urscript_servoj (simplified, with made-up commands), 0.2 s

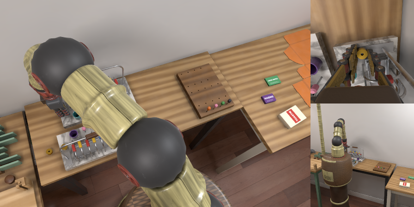R joints -30 43 34 71 -5 29 -56, 603 314 28, 6 -2 -100, 100 1 6, 24. Torso joints 412. Base. Camera 85 142 1005, 40 -22 -89, -30 -95 10
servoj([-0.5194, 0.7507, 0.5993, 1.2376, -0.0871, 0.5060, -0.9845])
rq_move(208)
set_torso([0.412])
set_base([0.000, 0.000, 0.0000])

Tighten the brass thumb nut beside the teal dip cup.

servoj([-0.5193, 0.7439, 0.6025, 1.2414, -0.0787, 0.5027, -0.8867])
rq_move(179)
set_base([0.000, 0.000, 0.0002])
